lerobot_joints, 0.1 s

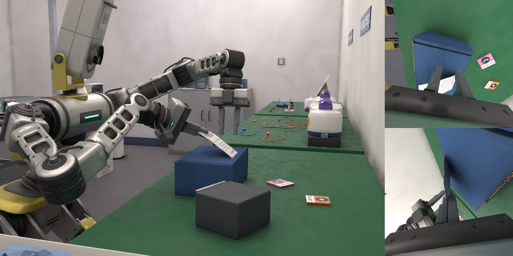R joints 70 38 -58 129 -136 61 152, 459 4 153, 66 66 -36, -47 -1 -88, 0. L joints 117 25 -103 72 -58 88 -41, 511 92 146, 1 -20 -98, 100 3 0, 30. Torso joints 229. Base. Camera 791 -1084 332, -31 94 -15, 95 32 0
{"right_j1.pos": 69.6, "right_j2.pos": 38.2, "right_j3.pos": -57.8, "right_j4.pos": 128.8, "right_j5.pos": -135.6, "right_j6.pos": 60.6, "right_j7.pos": 151.8, "right_grip.pos": 0, "left_j1.pos": 117.5, "left_j2.pos": 24.6, "left_j3.pos": -102.6, "left_j4.pos": 72.3, "left_j5.pos": -58.4, "left_j6.pos": 88.0, "left_j7.pos": -41.5, "left_grip.pos": 27, "t1.pos": 229.5, "forward.pos": 0.0, "left.pos": 0.0, "turn_left.pos": 0.0}

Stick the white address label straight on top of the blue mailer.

{"right_j1.pos": 69.6, "right_j2.pos": 38.3, "right_j3.pos": -58.0, "right_j4.pos": 128.4, "right_j5.pos": -129.8, "right_j6.pos": 62.9, "right_j7.pos": 153.4, "right_grip.pos": 0, "left_j1.pos": 117.5, "left_j2.pos": 24.6, "left_j3.pos": -102.6, "left_j4.pos": 72.3, "left_j5.pos": -58.4, "left_j6.pos": 88.0, "left_j7.pos": -41.5, "left_grip.pos": 27, "t1.pos": 229.4, "forward.pos": 0.3, "left.pos": -0.1, "turn_left.pos": 0.0}
